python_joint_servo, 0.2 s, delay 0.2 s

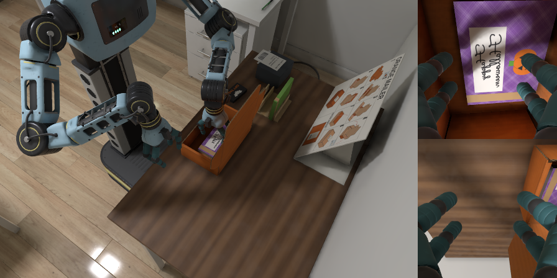R joints 31 45 -35 124 48 -104 -45, 446 -204 966, 26 1 -97, -8 100 0, 61, tips 19 -39 131, 19 38 131, -19 38 131, -19 -38 131. L joints 53 12 -71 81 48 -91 -114, 478 10 850, 8 1 -100, 99 7 8, 70, tips 18 42 131, 19 -43 131, -19 -43 131, -19 43 131. Torso joints 744. Base. Camera 828 -501 1776, -32 43 -84, 79 62 1
right.servo_j([0.543, 0.783, -0.603, 2.167, 0.840, -1.815, -0.790])
right.gripper.move(0.061)
right.move_thumb(0.019, -0.039, 0.131)
right.move_index(0.019, 0.038, 0.131)
right.move_middle(-0.019, 0.038, 0.131)
right.move_ring(-0.019, -0.038, 0.131)
left.servo_j([0.922, 0.208, -1.239, 1.411, 0.841, -1.584, -1.997])
left.gripper.move(0.070)
left.move_thumb(0.018, 0.042, 0.131)
left.move_index(0.019, -0.043, 0.131)
left.move_middle(-0.019, -0.043, 0.131)
left.move_ring(-0.019, 0.043, 0.131)
torso.move(0.744)
base.move(0.000, 0.000, 0.000)

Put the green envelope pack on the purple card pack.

right.servo_j([0.543, 0.782, -0.604, 2.167, 0.840, -1.816, -0.789])
right.gripper.move(0.060)
right.move_thumb(0.018, -0.039, 0.131)
left.servo_j([0.993, 0.291, -1.131, 1.581, 0.982, -1.783, -1.978])
left.move_thumb(0.018, 0.043, 0.131)
left.move_middle(-0.019, -0.044, 0.131)
